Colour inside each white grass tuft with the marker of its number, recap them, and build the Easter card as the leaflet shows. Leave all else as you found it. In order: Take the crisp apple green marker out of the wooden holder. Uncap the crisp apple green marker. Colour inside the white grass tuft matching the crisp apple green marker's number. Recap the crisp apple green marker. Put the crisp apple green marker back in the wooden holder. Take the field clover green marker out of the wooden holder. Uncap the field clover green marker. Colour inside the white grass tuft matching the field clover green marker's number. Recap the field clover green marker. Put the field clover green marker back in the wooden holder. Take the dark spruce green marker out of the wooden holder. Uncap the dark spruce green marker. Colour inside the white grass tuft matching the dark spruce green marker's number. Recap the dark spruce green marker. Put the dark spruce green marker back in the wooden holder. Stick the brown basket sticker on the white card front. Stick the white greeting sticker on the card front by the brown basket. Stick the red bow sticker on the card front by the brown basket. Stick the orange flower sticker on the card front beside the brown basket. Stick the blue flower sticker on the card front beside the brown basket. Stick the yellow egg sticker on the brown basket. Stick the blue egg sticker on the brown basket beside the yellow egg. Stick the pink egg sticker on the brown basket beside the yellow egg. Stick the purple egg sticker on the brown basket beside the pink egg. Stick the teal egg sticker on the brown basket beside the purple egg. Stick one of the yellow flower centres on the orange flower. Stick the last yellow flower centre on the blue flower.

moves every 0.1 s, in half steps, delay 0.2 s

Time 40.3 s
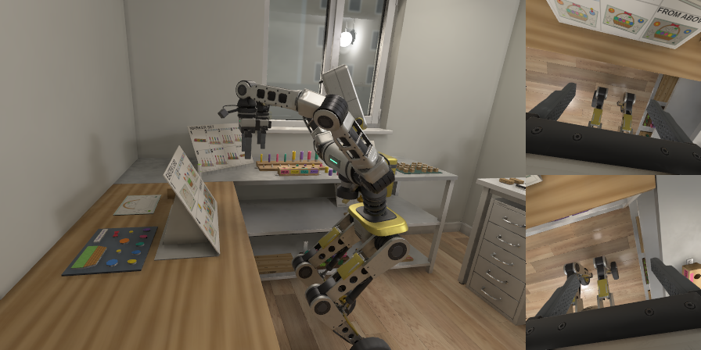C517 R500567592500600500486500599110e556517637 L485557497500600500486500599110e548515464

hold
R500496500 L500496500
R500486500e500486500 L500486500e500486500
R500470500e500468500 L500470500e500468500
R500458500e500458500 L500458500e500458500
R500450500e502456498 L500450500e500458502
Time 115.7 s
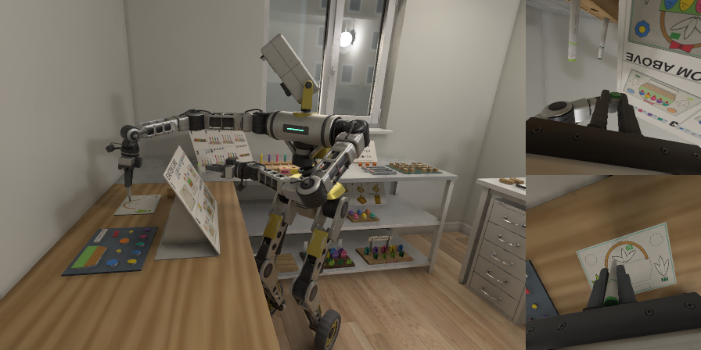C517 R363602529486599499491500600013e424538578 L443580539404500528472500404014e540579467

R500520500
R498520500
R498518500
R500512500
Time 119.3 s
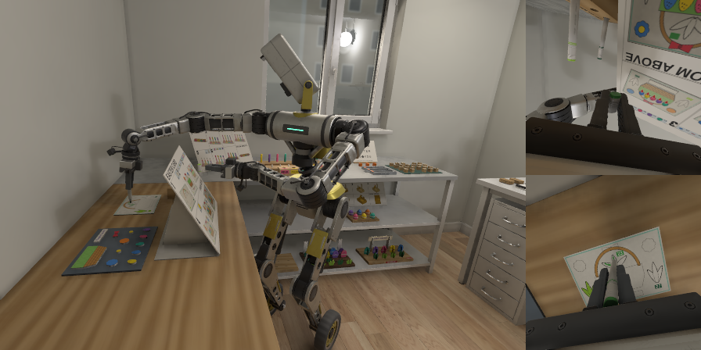C517 R361607535487599499491500600012e424540581 L443580539404500528472500404014e540579467

R529500506
R525496507
R498490514
R474488520
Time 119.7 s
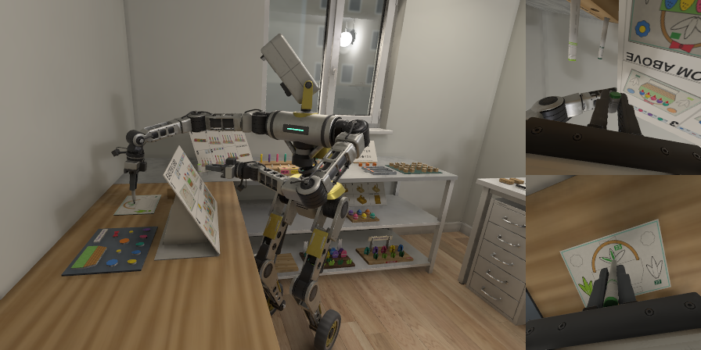C517 R366607536486599499491500600012e424539587 L443580539404500528472500404014e540579467

R476502515
R493514505
R507512491
R516504482e500492498
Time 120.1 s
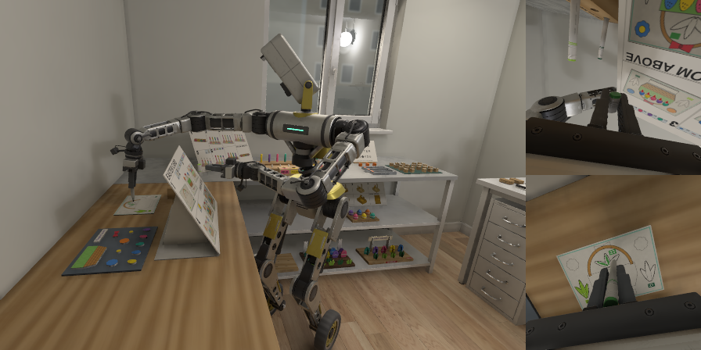C517 R363607539486599499491500600012e424540586 L443580539404500528472500404014e540579467

R521500479
R516496484500500500500
R489490511
R467488537
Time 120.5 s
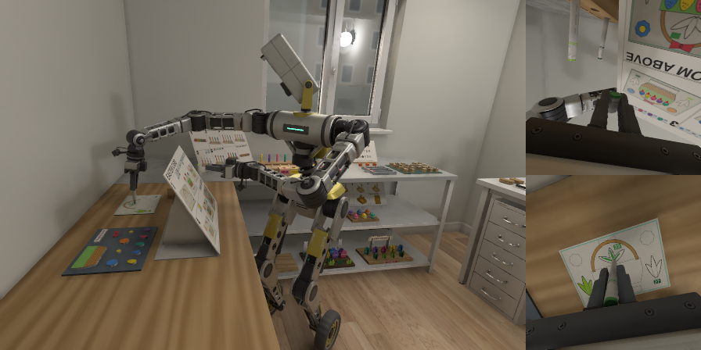C517 R366607535486599499491500600012e424538586 L443580539404500528472500404014e540579467

R472500532
R491514509
R509512491
R518506483
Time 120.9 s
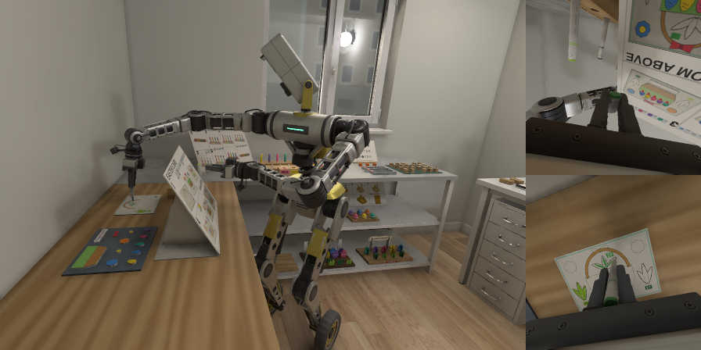C517 R362607541486599499491500600012e424539586 L443580539404500528472500404014e540579467

R522504481
R521502479
R521500477
R517496474
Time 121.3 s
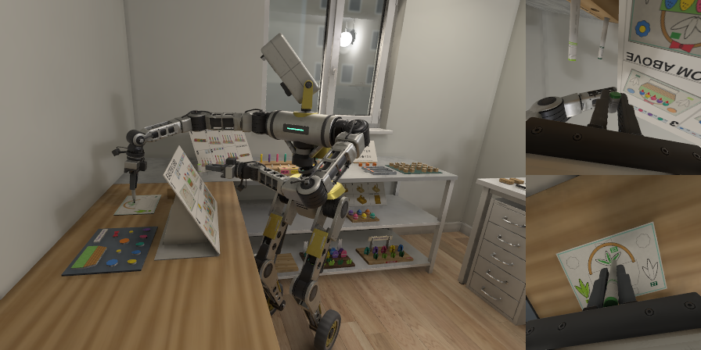C517 R365607537485599499491500600012e424539587 L443580539404500528472500404014e540579467

R491490465
R468486458
R474492471
hold
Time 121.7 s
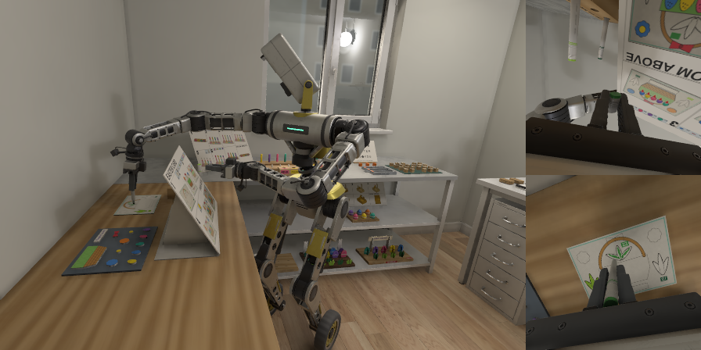C517 R364605530486599499491500600012e424539579 L443580539404500527473500404014e540579467

R498500500
hold
hold
hold
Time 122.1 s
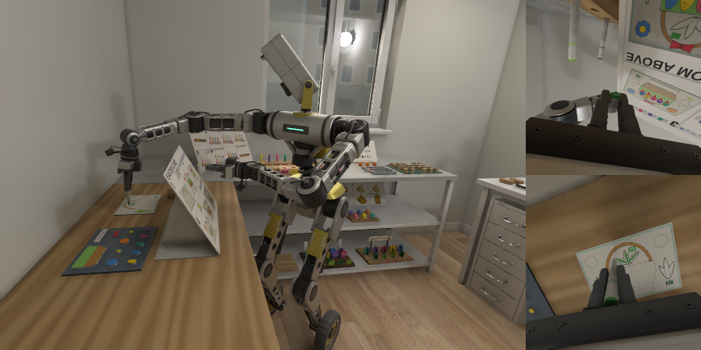C517 R363605528486599499491500600012e424539576 L443580539404500528472500404014e540579467

R500510500500500498500
R502518502
R507514509500500498500
R512504517
R515504522
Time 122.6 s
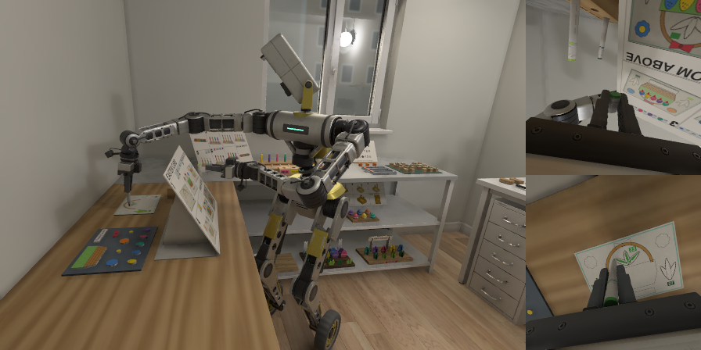C517 R363607528487599499491500600013e424540577 L443580539404500528472500404014e540579467

R513504524
R512504527
R510504529
R508500531
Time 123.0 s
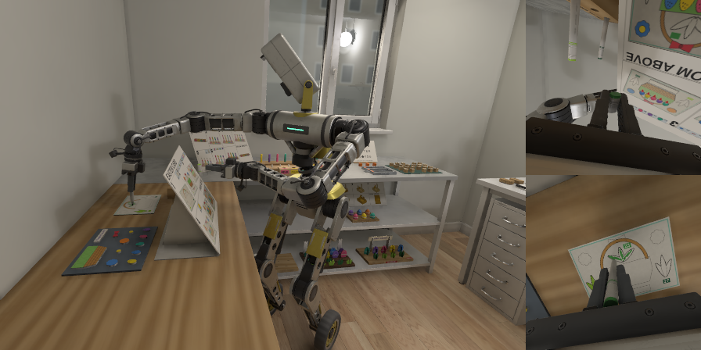C517 R366607532487599498491501600012e424539584 L443580539404500528472500404014e540579467

R505496522
R487490479
R472488441
R477502449502500500500
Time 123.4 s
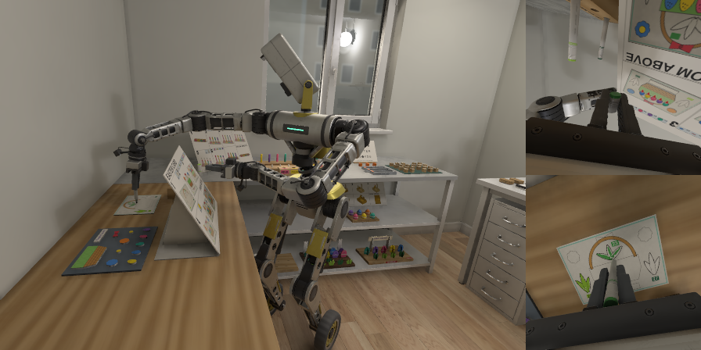C517 R367607537487599499491500600012e424539585 L443580539404500528472500404014e540579467

R492514483
R502512512
R505506526
R508504529
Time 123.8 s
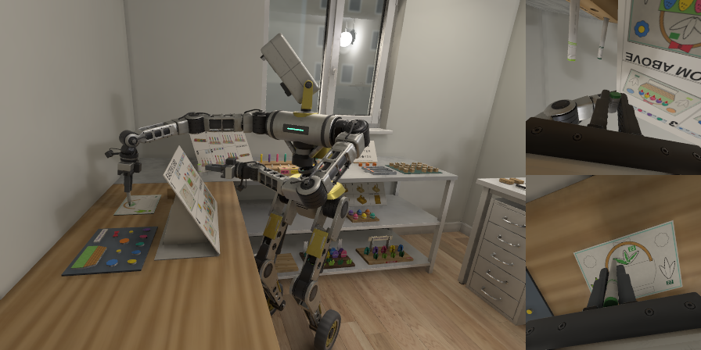C517 R363607529488599499491500600012e424540577 L443580539404500528472500404014e540579467

R510504531
R512500529
R507496525
R480490505
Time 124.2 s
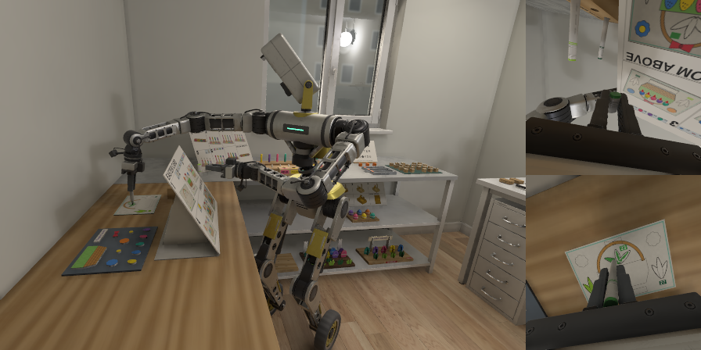C517 R365607535487599499491500600012e424540585 L443580539404500528472500404014e540579467

R455488484
R465502480
R491514491
R512512498
